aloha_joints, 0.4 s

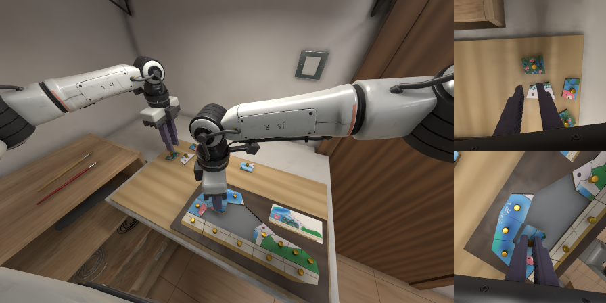R joints 106 -7 -105 87 -72 75 -19, 369 104 59, -1 0 -100, -95 -30 1, 11. L joints 95 50 -90 80 -88 94 -64, 535 331 95, 1 0 -100, 100 -8 1, 24. Torso joints 347. Base. Camera 151 20 463, 72 18 -67, 24 -97 0
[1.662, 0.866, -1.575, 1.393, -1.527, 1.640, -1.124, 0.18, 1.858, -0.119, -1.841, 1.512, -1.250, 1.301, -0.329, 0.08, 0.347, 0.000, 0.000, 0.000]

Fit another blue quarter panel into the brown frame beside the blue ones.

[1.662, 0.866, -1.575, 1.393, -1.527, 1.640, -1.124, 0.18, 1.853, -0.120, -1.851, 1.521, -1.265, 1.285, -0.317, 0.00, 0.347, 0.000, 0.000, 0.000]
